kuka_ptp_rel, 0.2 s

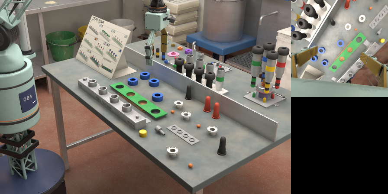R joints -18 34 97 0 49 18, 779 246 229, 0 0 -100, 0 -100 0, 176. Torso joints 124. Base. Camera 1433 -1360 939, -36 80 -47, 91 41 0

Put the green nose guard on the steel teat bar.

PTP_REL {A1 0.16, A2 -0.04, A3 1.25, A4 0.00, A5 -1.20, A6 0.59}
GRIP(135.9)
